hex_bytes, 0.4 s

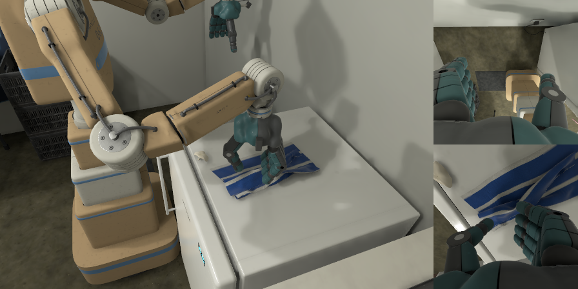R 105 590 596, 2 100 1, 100 -2 -6, 48, tips 0 -42 180, 43 33 184, 14 33 184, -14 33 184, -43 33 184. L 48 562 1411, 1 100 0, 33 0 -94, 156, tips 0 97 180, 43 -93 183, 14 -93 183, -14 -93 183, -43 -93 183. Camera 667, 0 65 76, 100 0 0

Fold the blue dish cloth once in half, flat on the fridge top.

7DA7FC80C7F481A464C8380083C8018007B37FF8007B37FF8007B37FF8007B37FF800800800800800800000800800800800800800800800800800800800800800800
